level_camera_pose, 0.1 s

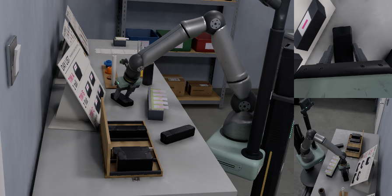R -71 642 1625, -28 87 40, 81 0 58, 53. Base. Camera 1472, 3 37 93, 100 -8 0
R482661656472587540581500558053 B500500500

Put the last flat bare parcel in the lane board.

R482658656471587540581500558043
